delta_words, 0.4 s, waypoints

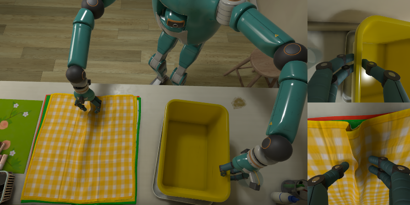R -275 926 340, 3 96 -26, 100 -4 -3, 40, tips 0 -29 145, 12 28 146, -12 28 146. L 295 757 33, -27 93 -25, -96 -25 13, 5, tips 0 11 145, 12 -15 146, -12 -7 146. Camera 960, 4 92 38, 100 -4 0

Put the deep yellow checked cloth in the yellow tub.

R left 3 up 3 close 9t500504500i500495500m500495500 L right 1 near 1 tipright 1 close 5t500497499i500506498m500502499
